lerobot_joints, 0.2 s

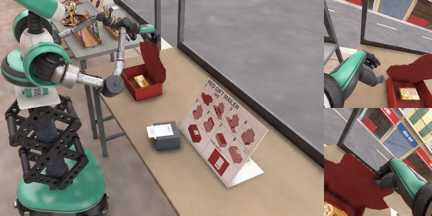R joints 64 13 -42 101 12 -87 36, 618 -24 291, 37 -1 -93, 92 13 37, 3, tips 15 36 125, 21 54 127, 4 54 126, -12 59 121, -28 57 109. L joints 30 47 -10 103 66 -57 52, 592 231 206, 19 -76 -62, -96 -27 4, 34, tips 15 -22 124, 21 -71 125, 4 -72 125, -12 -72 121, -28 -74 109. Torso joints 243. Base. Camera -48 -1544 1111, 34 72 -61, 90 -43 0
{"right_j1.pos": 63.9, "right_j2.pos": 13.4, "right_j3.pos": -41.7, "right_j4.pos": 100.6, "right_j5.pos": 11.5, "right_j6.pos": -87.4, "right_j7.pos": 36.3, "right_grip.pos": 4, "right_thumb_x.pos": 14.8, "right_thumb_y.pos": 35.6, "right_thumb_z.pos": 124.7, "right_index_x.pos": 21.3, "right_index_y.pos": 53.9, "right_index_z.pos": 126.5, "right_middle_x.pos": 4.0, "right_middle_y.pos": 54.1, "right_middle_z.pos": 125.9, "right_ring_x.pos": -12.1, "right_ring_y.pos": 58.5, "right_ring_z.pos": 121.3, "right_little_x.pos": -27.7, "right_little_y.pos": 57.1, "right_little_z.pos": 109.3, "left_j1.pos": 30.0, "left_j2.pos": 46.6, "left_j3.pos": -9.6, "left_j4.pos": 103.2, "left_j5.pos": 66.3, "left_j6.pos": -57.1, "left_j7.pos": 51.6, "left_grip.pos": 36, "left_thumb_x.pos": 15.0, "left_thumb_y.pos": -22.4, "left_thumb_z.pos": 124.3, "left_index_x.pos": 21.1, "left_index_y.pos": -71.4, "left_index_z.pos": 125.4, "left_middle_x.pos": 4.2, "left_middle_y.pos": -71.6, "left_middle_z.pos": 125.2, "left_ring_x.pos": -12.4, "left_ring_y.pos": -71.6, "left_ring_z.pos": 121.4, "left_little_x.pos": -27.8, "left_little_y.pos": -74.3, "left_little_z.pos": 109.2, "t1.pos": 242.5, "forward.pos": 0.0, "left.pos": 0.0, "turn_left.pos": 0.0}

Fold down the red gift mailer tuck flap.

{"right_j1.pos": 63.5, "right_j2.pos": 13.7, "right_j3.pos": -41.8, "right_j4.pos": 101.3, "right_j5.pos": 11.1, "right_j6.pos": -87.1, "right_j7.pos": 36.6, "right_grip.pos": 0, "right_thumb_x.pos": 15.3, "right_thumb_y.pos": 41.0, "right_thumb_z.pos": 123.8, "right_index_x.pos": 20.8, "right_index_y.pos": 48.8, "right_index_z.pos": 124.9, "right_middle_x.pos": 4.1, "right_middle_y.pos": 50.5, "right_middle_z.pos": 124.9, "right_ring_x.pos": -12.1, "right_ring_y.pos": 53.0, "right_ring_z.pos": 121.3, "right_little_x.pos": -27.7, "right_little_y.pos": 51.1, "right_little_z.pos": 109.3, "left_j1.pos": 30.0, "left_j2.pos": 46.5, "left_j3.pos": -9.6, "left_j4.pos": 103.2, "left_j5.pos": 66.3, "left_j6.pos": -57.1, "left_j7.pos": 51.6, "left_grip.pos": 36, "left_thumb_x.pos": 15.1, "left_thumb_y.pos": -22.2, "left_thumb_z.pos": 124.3, "left_index_x.pos": 21.1, "left_index_y.pos": -71.5, "left_index_z.pos": 125.4, "left_middle_x.pos": 4.2, "left_middle_y.pos": -71.3, "left_middle_z.pos": 125.2, "left_ring_x.pos": -12.4, "left_ring_y.pos": -71.4, "left_ring_z.pos": 121.4, "left_little_x.pos": -27.8, "left_little_y.pos": -75.0, "left_little_z.pos": 109.2, "t1.pos": 242.5, "forward.pos": 0.0, "left.pos": 0.2, "turn_left.pos": 0.0}
